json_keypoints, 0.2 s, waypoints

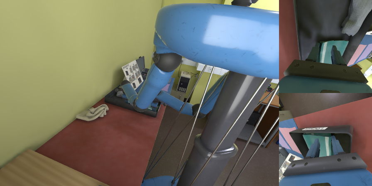R 498 -8 52, 38 -27 -88, -71 52 -47, 41. L 646 197 52, 38 -27 -88, 72 -52 47, 41. Base. Camera -430 509 704, 83 -32 -45, -29 -95 14
{"right": {"points": [452.3, 24.0, 158.3, 520.0, -24.0, 66.4, 476.6, 7.5, 38.0]}, "left": {"points": [600.8, 229.3, 157.9, 668.2, 180.9, 66.1, 624.5, 212.4, 37.6]}, "base": [0.0, 0.0, 0.000]}

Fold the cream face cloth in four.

{"right": {"points": [443.2, 31.1, 189.7, 513.6, -19.9, 100.0, 464.5, 15.5, 67.6]}, "left": {"points": [592.7, 236.2, 189.6, 663.0, 185.7, 99.6, 613.4, 221.3, 67.4]}, "base": [0.0, 0.0, -0.001]}
